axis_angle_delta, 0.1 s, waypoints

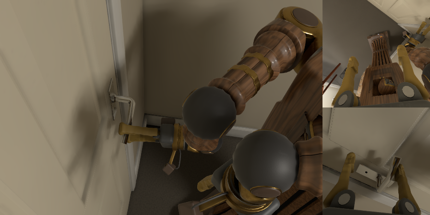R 417 -357 969, 73 -68 -9, 24 14 96, 100. L 428 -31 1239, 0 0 -100, 0 -100 0, 100. Camera 620 11 1827, -32 -38 -87, -80 60 3

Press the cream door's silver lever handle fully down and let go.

right position: -2.5 -2.5 -3.5; rotation: -0.70 0.72 0.00 25.6
left position: 0.2 -0.2 0.0
